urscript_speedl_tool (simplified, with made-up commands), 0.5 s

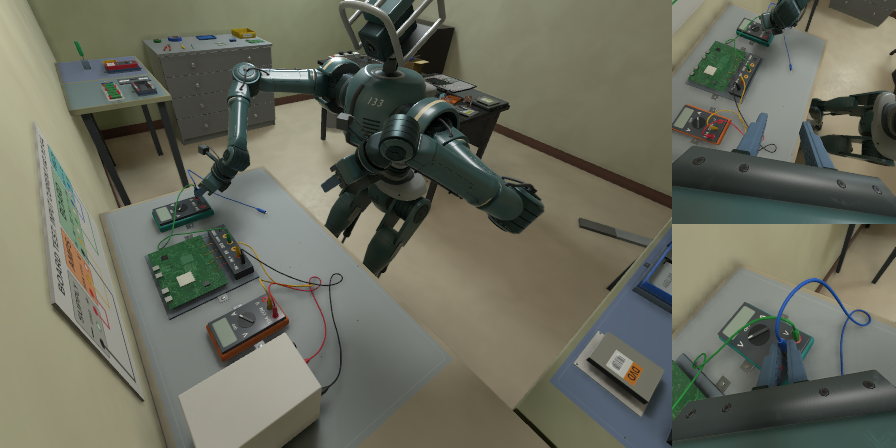R -409 633 844, -70 70 12, 17 1 99, 10. L 24 392 587, -47 76 46, 71 1 71, 46. Base. Camera 709, 4 66 75, 100 -6 0

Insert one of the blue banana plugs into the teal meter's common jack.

right: speedl(in_tool([-0.015, -0.001, 0.019, -0.01, 0.00, -0.01]), a=5)
right: rq_move(255)
left: speedl(in_tool([0.000, 0.000, 0.000, 0.00, 0.00, 0.00]), a=5)
left: rq_move(149)
set_base([0.000, 0.000, 0.000])
